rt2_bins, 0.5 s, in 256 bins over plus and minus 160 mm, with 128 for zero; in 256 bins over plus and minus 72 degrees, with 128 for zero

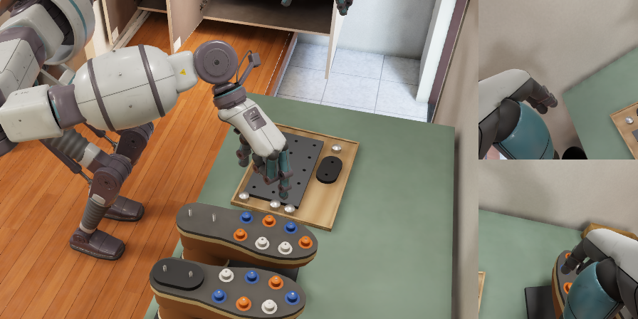R 750 -519 224, 1 0 -100, 82 -57 1, 67, tips 21 -1 153, 21 118 155, 9 54 93. L 760 -24 347, 0 0 -100, -100 0 0, 119, tips 22 14 152, 30 -130 154, 6 -130 154. Base. Camera 921 -1332 1052, -19 70 -69, 97 26 0

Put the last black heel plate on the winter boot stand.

0 163 209 97 128 128 99 111 128 128 128 128 128 128 128 128 128 128 128 128 128 128 128 0 128 128 128 128 128 128 128 128 128 128 128 128
